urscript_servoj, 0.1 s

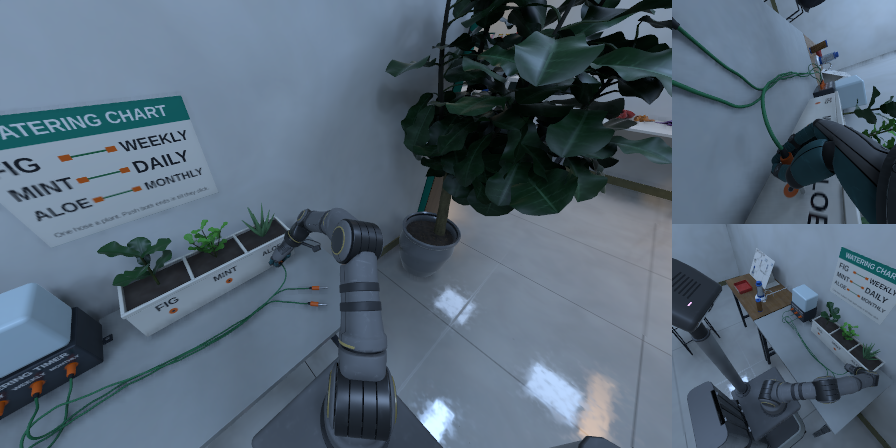R joints 45 50 30 79 24 57 -138, 556 -98 51, 38 1 -93, -2 100 0, 0, tips 12 35 103, 18 43 103, 3 45 104. Torso joints 525. Base. Camera 5 102 688, 59 -50 -63, -65 -76 0
servoj([0.7866, 0.8741, 0.5196, 1.3845, 0.4193, 0.9901, -2.4022])
rq_move(255)
set_thumb([0.012, 0.035, 0.103])
set_index([0.018, 0.043, 0.103])
set_middle([0.003, 0.045, 0.104])
set_torso([0.525])
set_base([0.000, 0.000, 0.0000])

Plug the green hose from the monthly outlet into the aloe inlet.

servoj([0.7923, 0.8675, 0.5220, 1.3971, 0.4215, 0.9859, -2.4062])
set_thumb([0.013, 0.041, 0.101])
set_index([0.017, 0.040, 0.102])
set_middle([0.003, 0.045, 0.103])
